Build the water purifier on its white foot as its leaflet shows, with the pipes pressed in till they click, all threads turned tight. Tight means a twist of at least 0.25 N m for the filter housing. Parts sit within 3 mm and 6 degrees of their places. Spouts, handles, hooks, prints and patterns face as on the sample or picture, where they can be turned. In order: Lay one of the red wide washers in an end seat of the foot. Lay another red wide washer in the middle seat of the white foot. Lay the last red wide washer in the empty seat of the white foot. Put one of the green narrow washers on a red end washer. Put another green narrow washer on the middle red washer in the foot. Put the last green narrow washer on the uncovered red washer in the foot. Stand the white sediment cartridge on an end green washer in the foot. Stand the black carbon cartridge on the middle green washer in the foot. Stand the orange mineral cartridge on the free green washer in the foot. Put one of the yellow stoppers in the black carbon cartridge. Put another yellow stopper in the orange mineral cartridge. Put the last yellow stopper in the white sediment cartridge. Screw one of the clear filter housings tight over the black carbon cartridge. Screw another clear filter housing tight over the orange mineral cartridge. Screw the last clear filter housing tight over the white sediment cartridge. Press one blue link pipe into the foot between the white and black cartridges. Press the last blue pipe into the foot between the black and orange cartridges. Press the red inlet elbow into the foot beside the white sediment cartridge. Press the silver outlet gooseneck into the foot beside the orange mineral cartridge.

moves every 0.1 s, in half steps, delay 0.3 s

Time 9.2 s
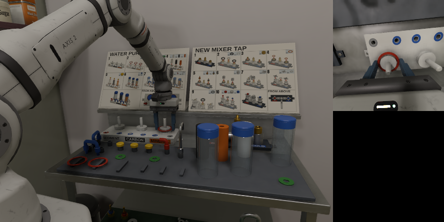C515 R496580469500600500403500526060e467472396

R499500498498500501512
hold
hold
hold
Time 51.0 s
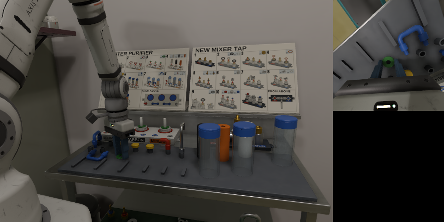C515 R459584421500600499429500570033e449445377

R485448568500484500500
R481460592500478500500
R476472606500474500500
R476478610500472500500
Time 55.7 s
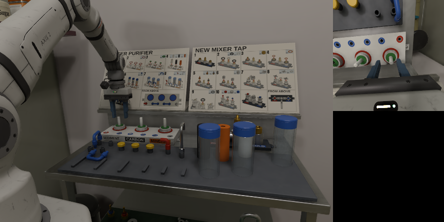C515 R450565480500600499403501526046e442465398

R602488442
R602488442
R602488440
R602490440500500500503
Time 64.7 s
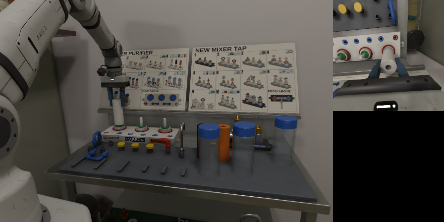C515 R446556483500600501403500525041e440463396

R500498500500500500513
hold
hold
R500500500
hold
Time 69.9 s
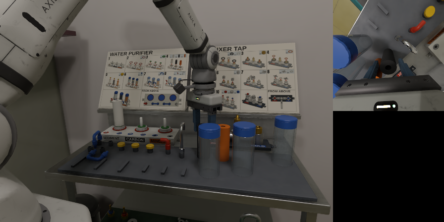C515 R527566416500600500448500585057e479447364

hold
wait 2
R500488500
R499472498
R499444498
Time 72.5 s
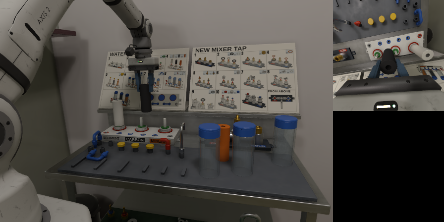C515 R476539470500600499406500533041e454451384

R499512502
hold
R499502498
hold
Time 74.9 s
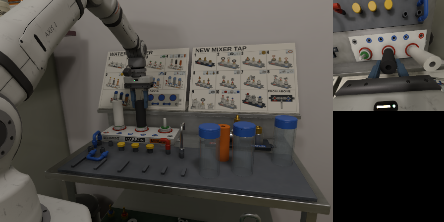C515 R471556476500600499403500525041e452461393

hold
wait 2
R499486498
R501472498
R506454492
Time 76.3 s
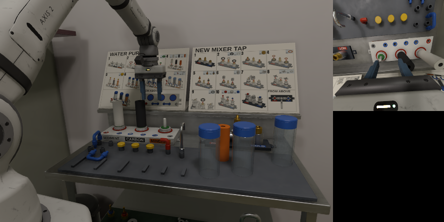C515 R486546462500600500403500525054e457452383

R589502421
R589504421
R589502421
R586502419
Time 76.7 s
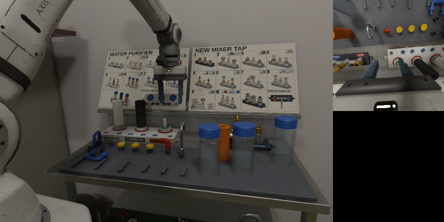C515 R505546445499600500403499525057e464446373

R586502419
R587502421499500498500
R584506426
R565522441
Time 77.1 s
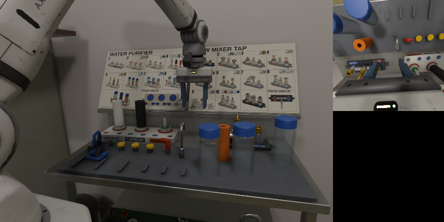C515 R524547427499600500403499525057e472444365

R542536462
R518536483
R507524494
R499512498
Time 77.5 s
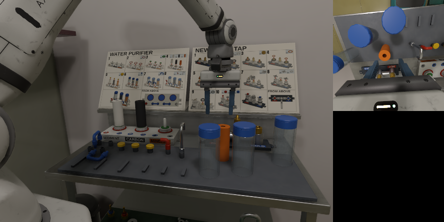C515 R540550413500600500403499525057e480445359

hold
hold
R500500500
hold
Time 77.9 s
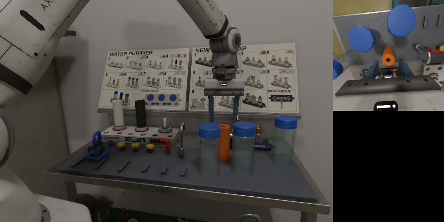C515 R541555412500600500403500525057e483447359

hold
R500510500
R500522500
R500536500
R500540500
R500536500
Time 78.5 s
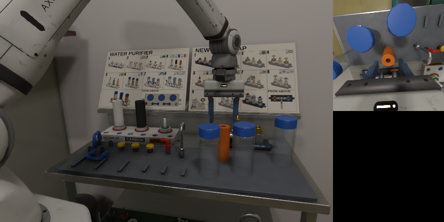C515 R541556412500600500403500525057e483447360

R500528500
R500514500
R500504500
hold
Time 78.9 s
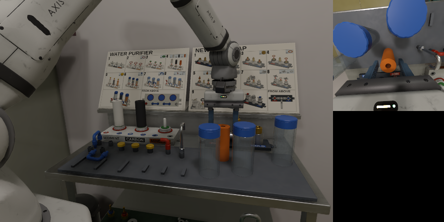C515 R541564412500600500403500525057e486450362

R500500500500500500476
hold
hold
hold
hold
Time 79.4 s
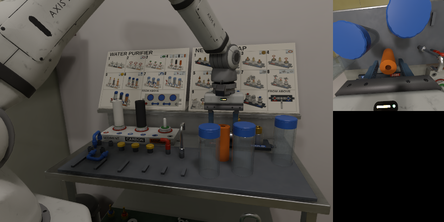C515 R541565412500600500403500525055e486451362

hold
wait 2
R498486501
R495472505
R481460524
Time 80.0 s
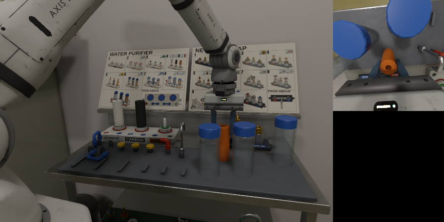C515 R541566412500600500403500525041e486451362

R462454545
R446458568
R433464582
R431468589
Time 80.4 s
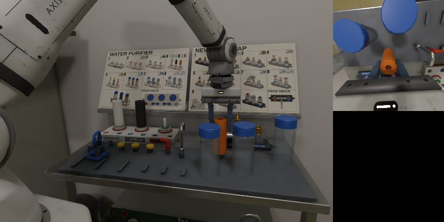C515 R539559415500600500403500525041e484449362

R429468589
R429468589
R429468589
R429468589
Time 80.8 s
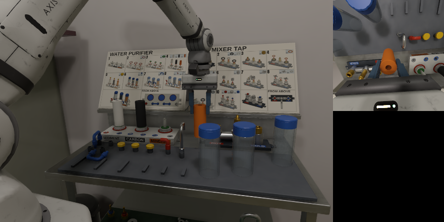C515 R525552433500600499403500525041e476448368

R429468589
R430468587
R435472582
R452490560
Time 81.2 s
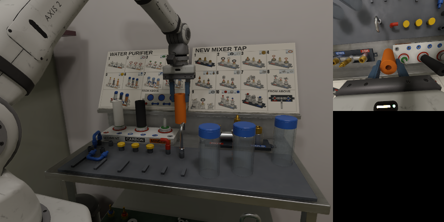C515 R509545452500600499403501525041e469451376

R471508539
R486514518
R495512505
R499506498
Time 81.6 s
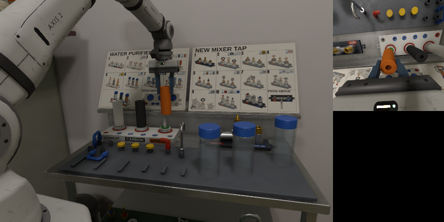C515 R497542468500600499403501525041e463456385

R501502498
hold
hold
R500506500
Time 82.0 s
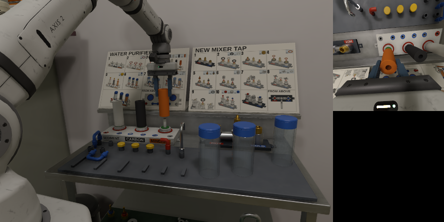C515 R496544469500600500403500525041e463458387

R500516500502500499500
R500522500
R499524498
R499534498
R500542500
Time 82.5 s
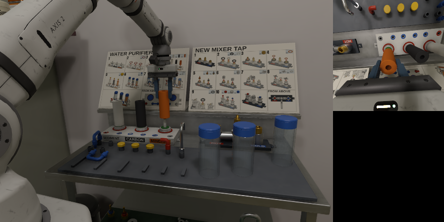C515 R496546469500600501403500525041e463458387

R500536500
R500522500
R500508500
hold
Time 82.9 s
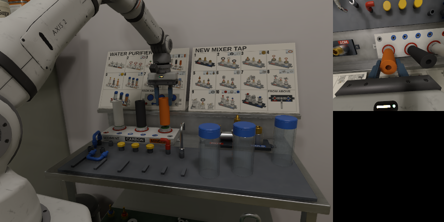C515 R496554469500600501403500525041e464460388

hold
hold
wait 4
R499498498500500500513
hold
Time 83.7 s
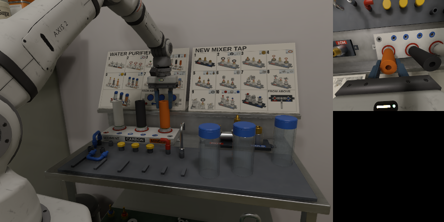C515 R496556469500600501403500525041e464461389

hold
hold
hold
hold
R500498500
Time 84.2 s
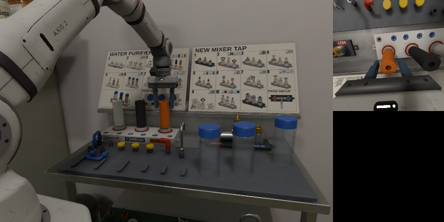C515 R496556469500600501403500525054e464461389

R500486500
R499470498
R494444493
R484432486500500500497
R456460466
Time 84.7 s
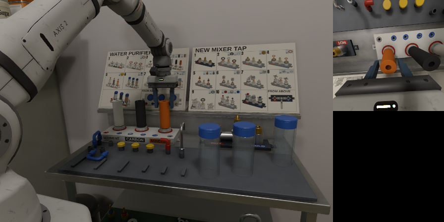C515 R496555469500600500403500525054e464461389

R429506444
R419540437
R419554437498500501496
R421562436
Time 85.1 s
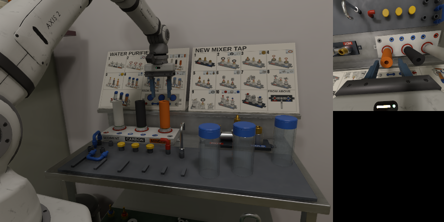C515 R492544465501600501403500525054e460454384

R419562437
R421562436
R424560440499500502497
R435556451
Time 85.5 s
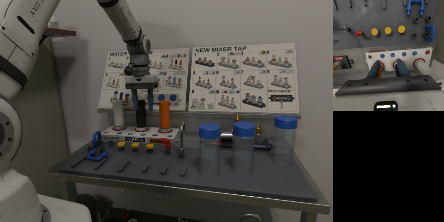C515 R475555451501600500403501525047e452445377

R453552463
R473540478
R492526492500500500500
R500512500
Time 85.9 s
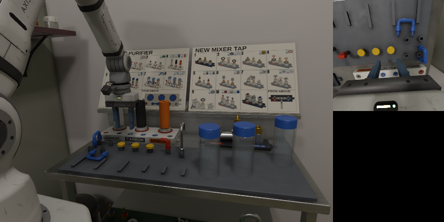C515 R459568439500600500403500525044e446443375

R501504502
R500500500
hold
hold
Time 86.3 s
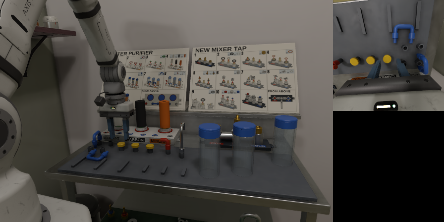C515 R455574436500600500403500525044e445444377

hold
R502508499
R502516499
R501520498
R501522498
R502520499
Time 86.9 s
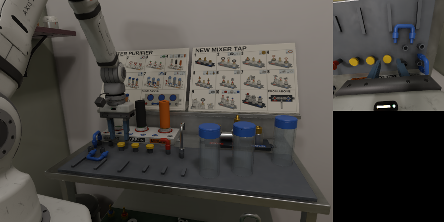C515 R456576436500600500403500525044e445445378

R500516500
R500508500
hold
hold
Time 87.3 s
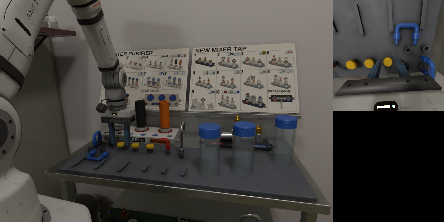C515 R456580436500600500403500525044e446447380

R500500500500500500474
hold
hold
hold
hold
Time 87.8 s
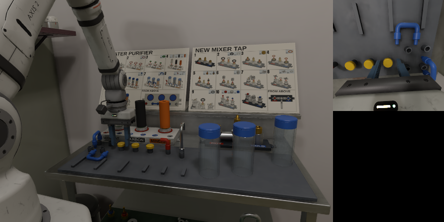C515 R456581436500600500403500525040e446448381

hold
hold
hold
R498488501
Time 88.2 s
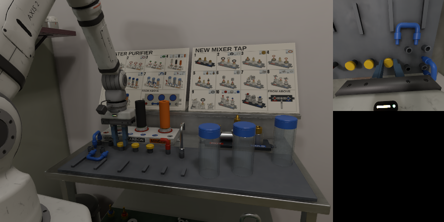C515 R456581436500600500403500525027e446448381

R498476501
R498462501
R498450501
R501430504
R505414509
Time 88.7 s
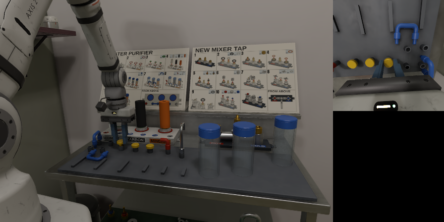C515 R456578436500600500403500525027e446446380

R511410526
R518414545
R526428568
R533442584
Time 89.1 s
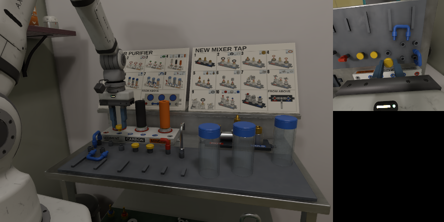C515 R456562437500600500403500525027e444440372

R538456595
R538464597
R537466594
R533470586
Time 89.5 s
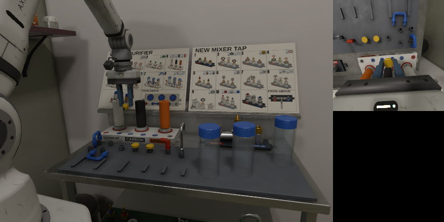C515 R462547453500600499403500525027e446441373

R525490564
R516510537
R506514515
R501512504
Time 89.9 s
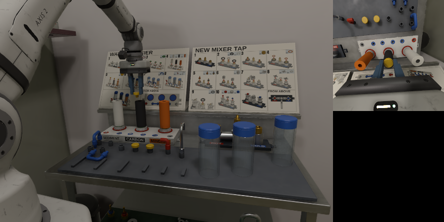C515 R470541472500600499403500525027e450452385

hold
R500502500
hold
hold
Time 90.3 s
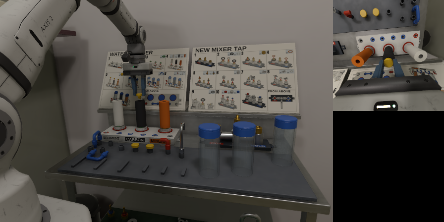C515 R471544476500600500403500525027e451457390

R500506500
R500512500
R500514500
R500514500
R499514498
R499514498
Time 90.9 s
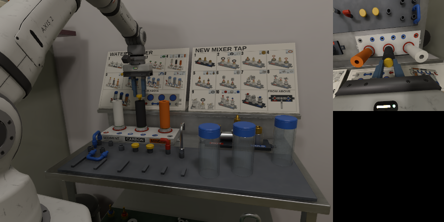C515 R471545476500600500403500525027e451457390

R500516500
R500520500
R500520500
R499518498
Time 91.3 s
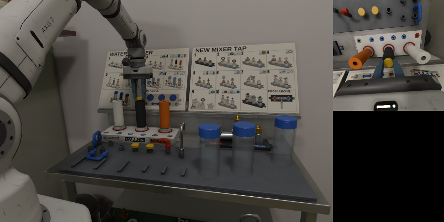C515 R471547476500600500403500525027e451458390

R499516498
hold
hold
R500512500
